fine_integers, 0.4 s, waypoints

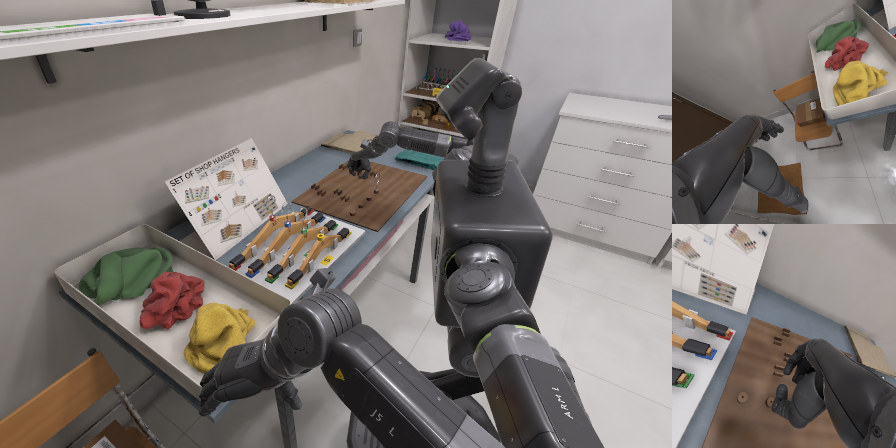R 329 -598 154, 9 12 -99, 80 -60 0, 7, tips 18 31 106, 18 63 108, 6 43 74, -10 40 66, -21 39 60. L 354 381 294, 0 0 -100, -100 0 0, 96, tips 15 12 123, 21 -106 124, 4 -106 125, -13 -107 122, -28 -104 102. Base. Camera 186 653 806, 15 -81 -57, -98 -18 0
32885,-59807,15429,-27416,-13667,-2054,665,1763,3141,10630,1807,6270,10772,613,4341,7391,-974,4002,6577,-2135,3919,5959,35383,38126,29431,22197,-22191,18,9600,1509,1201,12308,2107,-10566,12423,400,-10620,12530,-1251,-10691,12154,-2811,-10438,10221,0,0,0

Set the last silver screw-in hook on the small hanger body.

26707,-74201,12593,-25423,-16167,-2811,678,1757,3190,10579,1803,6268,10774,601,4367,7348,-994,4084,6503,-2085,3917,5892,35408,38082,29454,22199,-22190,9,9600,1509,1201,12308,2107,-10566,12423,400,-10620,12530,-1251,-10691,12154,-2811,-10438,10221,0,-22,-3
